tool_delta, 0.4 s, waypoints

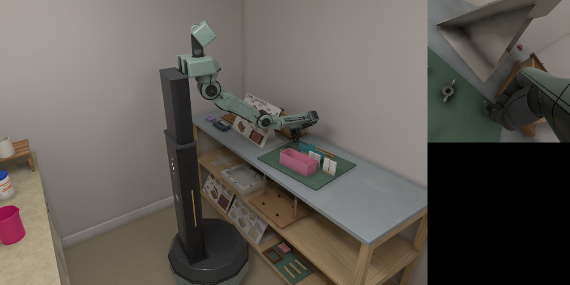R 532 1046 1983, 12 98 17, -58 -7 81, 0, tips 19 48 148, 22 65 150, 8 53 86, -13 49 77. Base. Camera 1080, -2 47 88, 100 5 0

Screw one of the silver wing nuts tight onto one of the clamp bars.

R494502474t502515495i502486495m500500494r500501495 B500500500
